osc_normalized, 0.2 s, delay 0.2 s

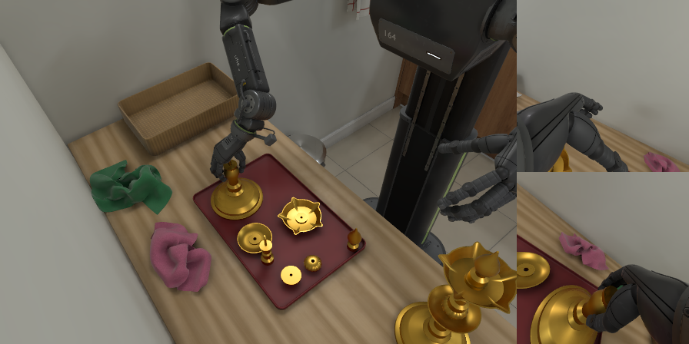R 532 -174 959, 1 0 -100, 98 -18 1, 39, tips 13 12 105, 18 63 106, 3 65 106, -10 59 103, -23 60 92. L 445 295 1300, 48 -66 -58, -79 -61 4, 81, tips 13 10 103, 18 -89 104, 3 -89 105, -11 -90 102, -24 -88 86. Base. Camera 815 431 1696, -34 -57 -75, -80 59 -8

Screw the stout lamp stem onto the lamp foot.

[-0.008, -0.003, -0.005, 0.000, 0.006, 0.526, -0.15, 0.000, 0.000, 0.000, 0.000, 0.000, 0.000, 0.006, -0.006, 0.000, 0.000, 0.000, 0.000, 0.000, 0.010, 0.001, 0.002, -0.002, 0.000, 0.000, 0.000, 0.000, -1.00, 0.000, 0.000, 0.000, 0.000, 0.000, 0.000, 0.000, 0.000, 0.000, 0.000, 0.000, 0.000, 0.000, 0.000, 0.000, 0.000, 0.000, 0.000]
